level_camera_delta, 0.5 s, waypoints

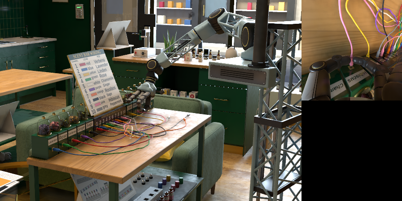R -44 647 2575, -27 86 -44, -36 -51 -78, 4, tips 0 -15 158, 30 126 155, 0 12 161, -30 126 156. Base. Camera 1569, 0 22 98, 100 -2 0

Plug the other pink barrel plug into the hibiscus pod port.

R495500502500500500496t500509494i500500500m500487493r500500500 B500500500
